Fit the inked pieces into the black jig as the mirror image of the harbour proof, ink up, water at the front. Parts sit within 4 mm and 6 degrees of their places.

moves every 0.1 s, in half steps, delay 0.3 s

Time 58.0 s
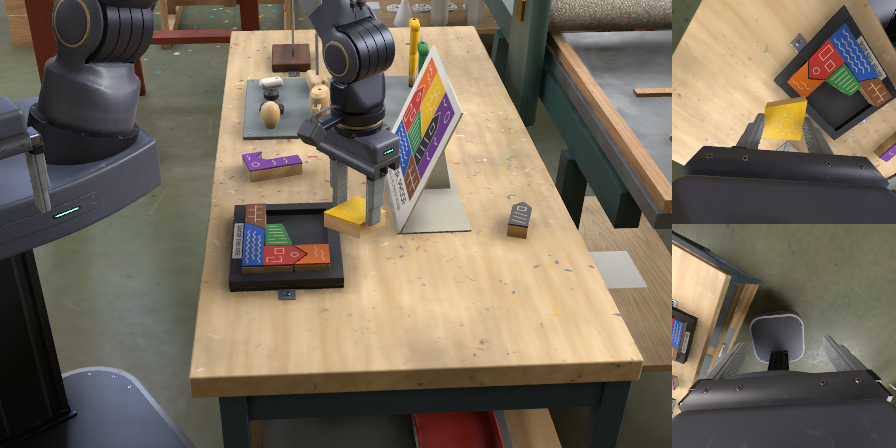C533 R406631451500600500420500440110e340534466 L505663506500600500438500578054e470547548

L444522535500540500500
L456530527500520500500
L476534515
L490526504
L497512499500500500500
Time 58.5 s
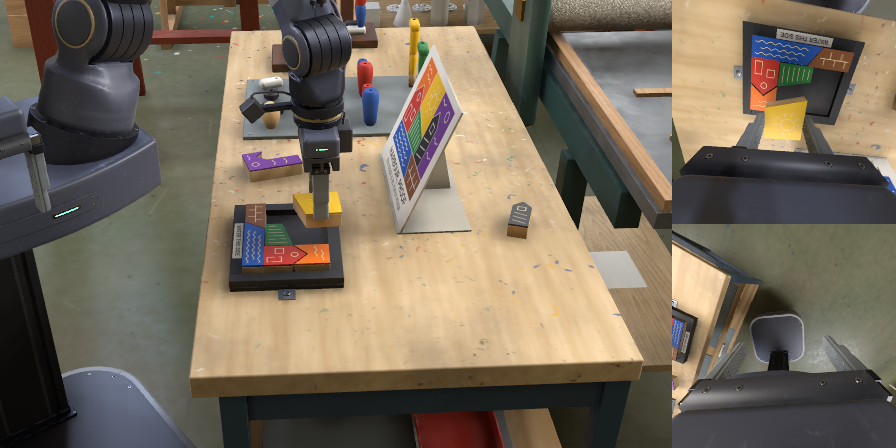C533 R406631451500600500420500440110e340534466 L492665515500600500492500600054e466544555

L498500501
hold
hold
L496498500500500496500
L496498500500500493500e490492485
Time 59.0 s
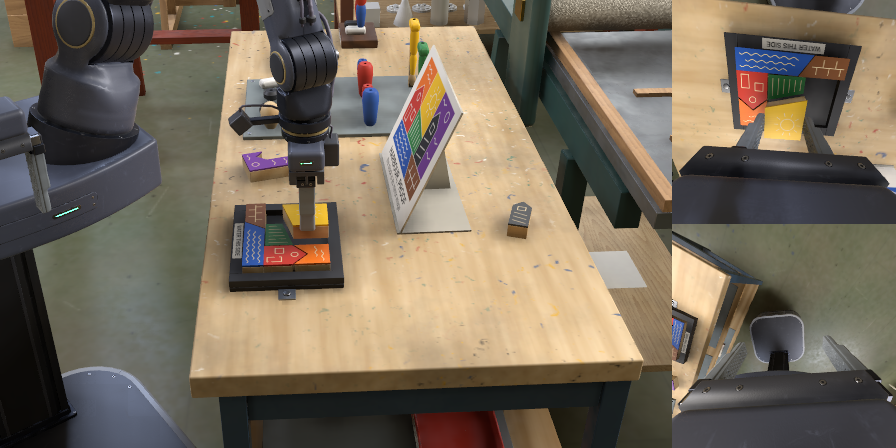C533 R406631451500600500420500440110e340534466 L489670516500600500495500600054e468546553

hold
hold
hold
hold
L497504502
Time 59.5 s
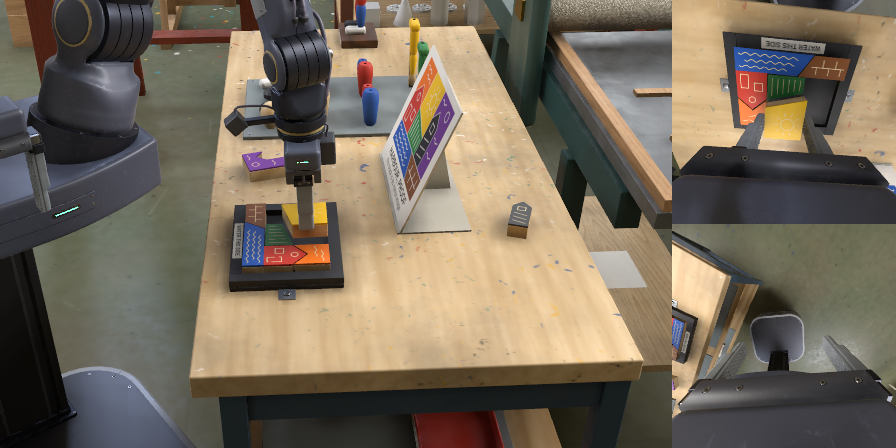C533 R406631451500600500420500440110e340533465 L489670516503600500495500600054e467545552

L497510502
L498514501
L498512501501500497500
L497512502
L496512500
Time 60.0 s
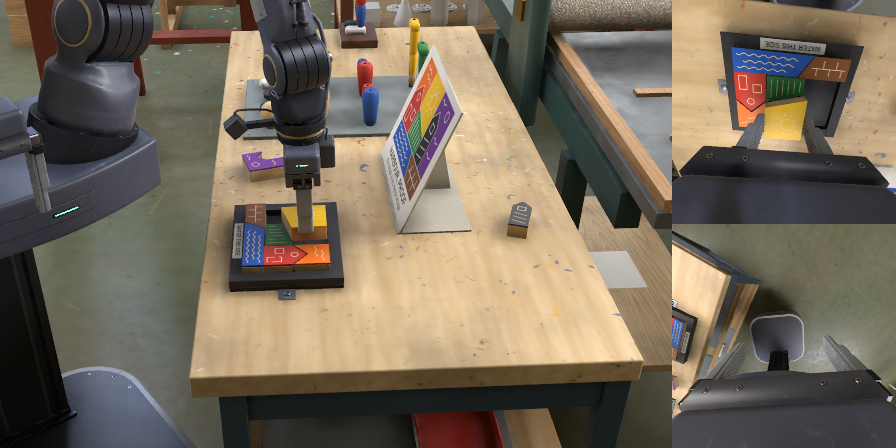C533 R406631451500600500420500440110e340533465 L489672517503600500495500600054e467545551

L497514499
L497514499
L499510498
L501506497
hold
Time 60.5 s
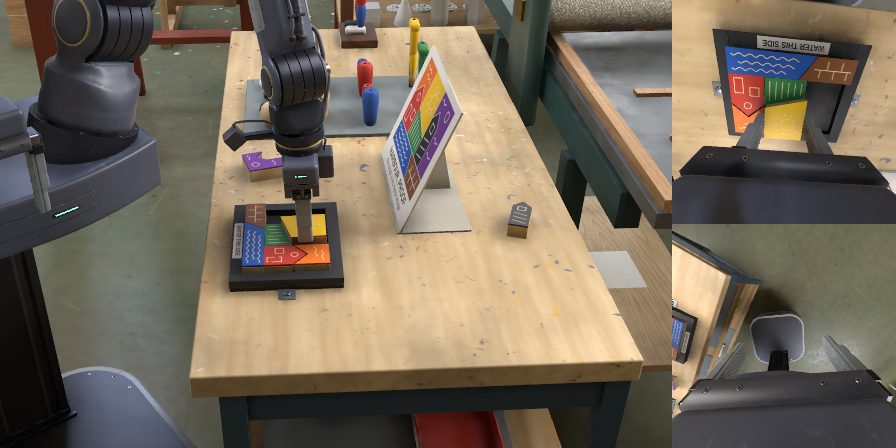C533 R406631451500600500420500440110e340533465 L489676517504600500495500600054e469547548

hold
hold
L498500501500500500510
L498500501500500500509
hold
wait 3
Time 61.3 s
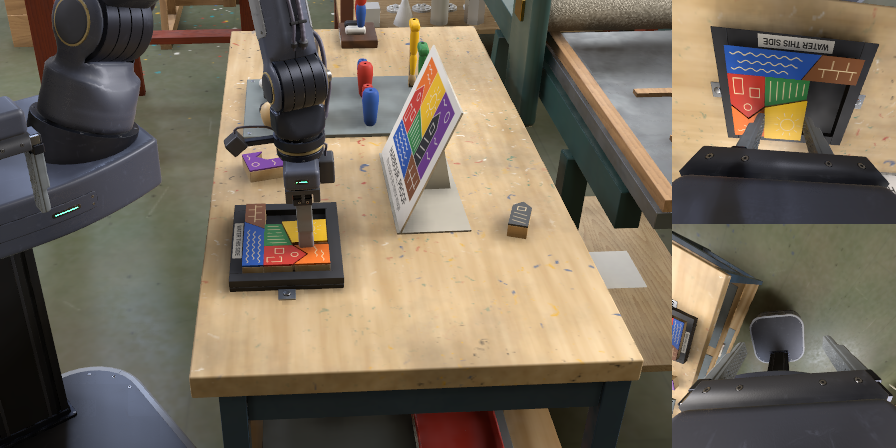C533 R406631451500600500420500440110e340533465 L489677516504600500495500600054e471548546

L498490501
L498472501
L516458499500498500500
L549452495500494500500
L585454492500484500500
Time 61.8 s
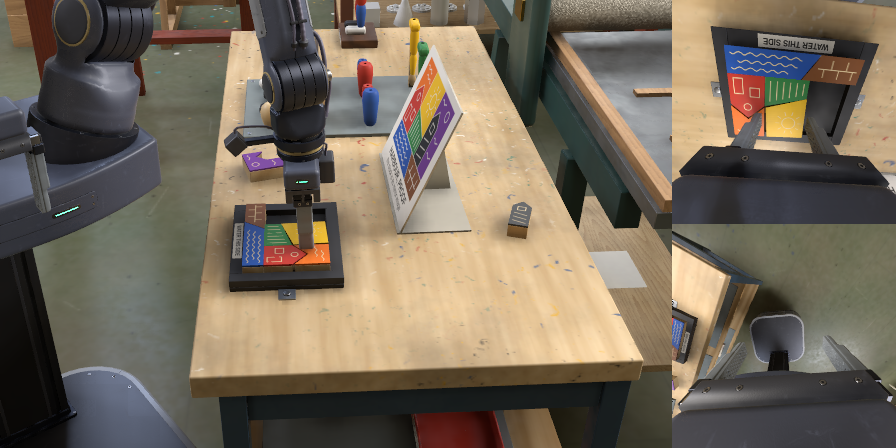C533 R406631451500600500420500440110e340533465 L489677516504600500495500600063e470548547

L608458487499472503500
L618460485499458503500
L624460484498444501500
L624462487500438500500
L621464491500438500500
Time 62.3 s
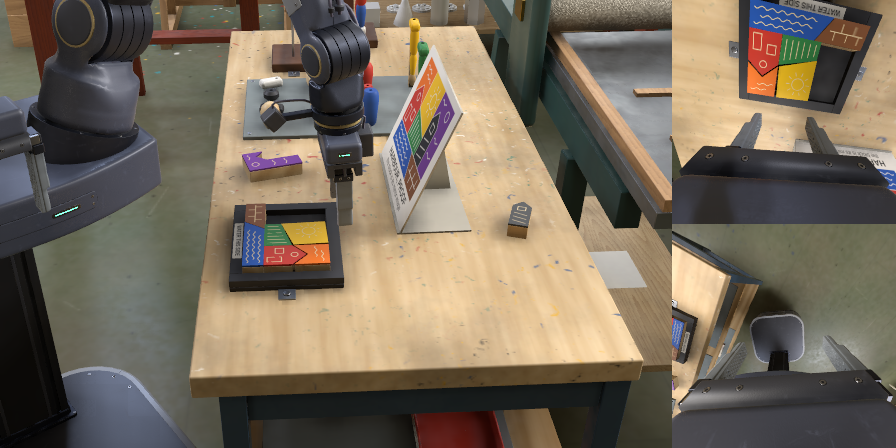C533 R406631451500600500420500440110e340533465 L505666514503600501484500599063e470547552

L624466496500436500500
L625470505499436498500
L625480519497438499500
L620494538497438499500
L602518559499446498500
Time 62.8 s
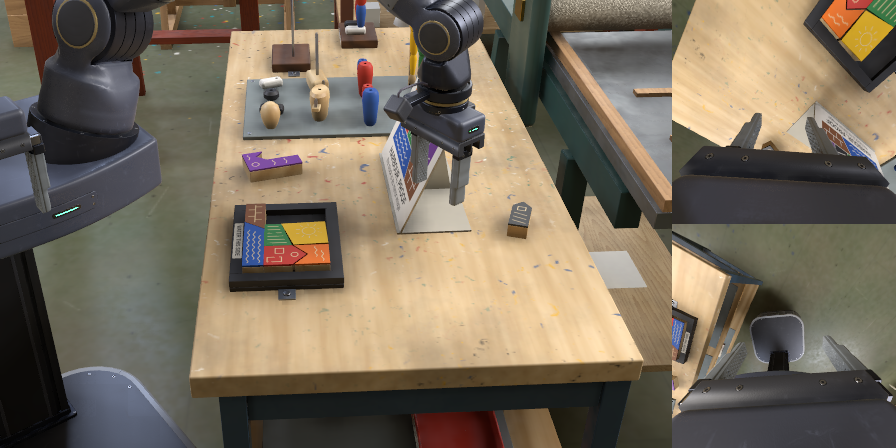C533 R406631451500600500420500440110e340533465 L538656511500600501434499576063e480558546

L574542574499460498500
L544556571499476498500
L521558560501488497500
L508552540501496497500
L500538519
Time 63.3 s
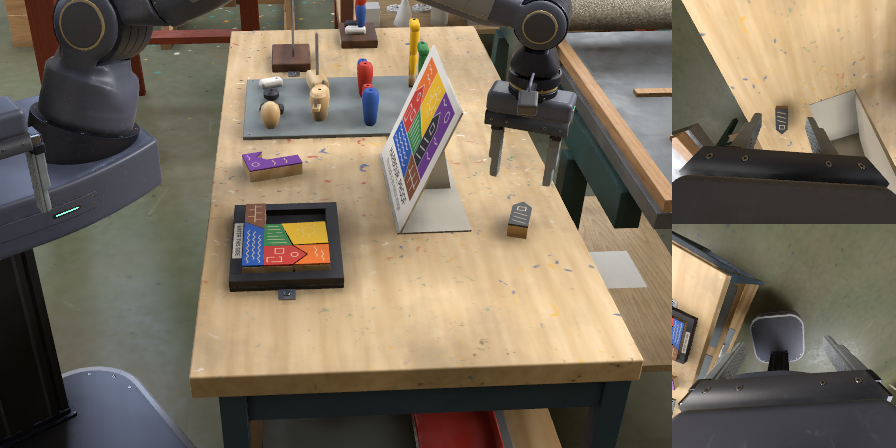C533 R406631451500600500420500440110e340533466 L566659522499600500406499534063e494580544

L497524507
hold
hold
hold
hold
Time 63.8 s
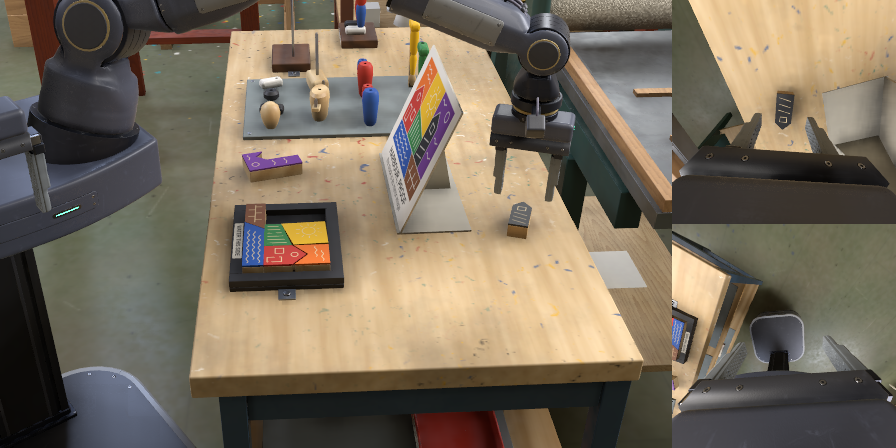C533 R406631451500600500420500440110e340533465 L569671532500600500404500529063e497587547

hold
hold
L497496499
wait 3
L496510500
L496524500
L496534500
L496532500
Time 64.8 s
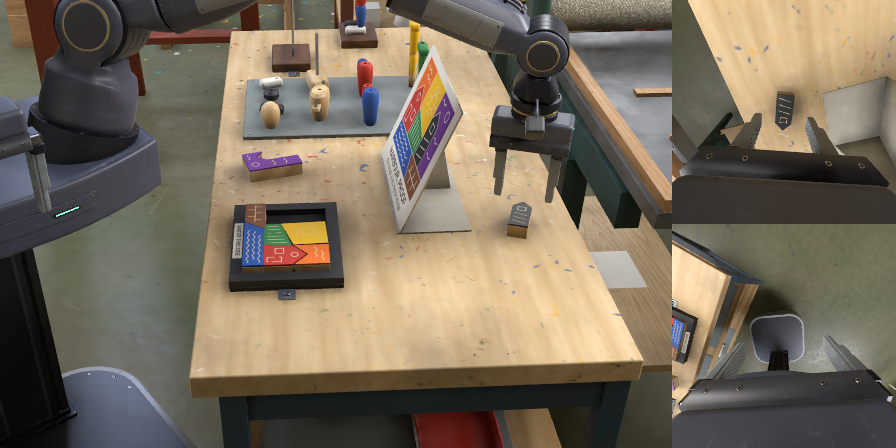C533 R406631451500600500420500440110e340533466 L569671531500600500404500529063e497587547

L497524499
L496518500
L498508501
L498500501
hold
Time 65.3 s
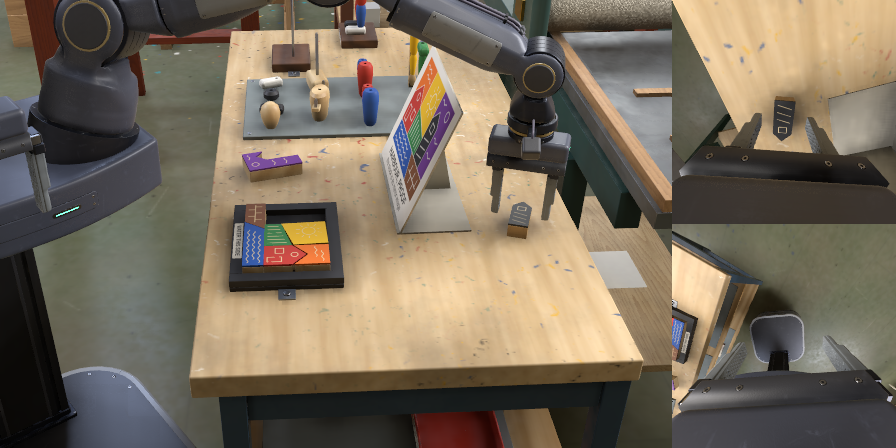C533 R406631451500600500420500440110e340533466 L569680531500600500404500529063e498590547

hold
L498496501500498500460
L498498501500498500460
L497498502500500500460
hold
L497496499499500498461
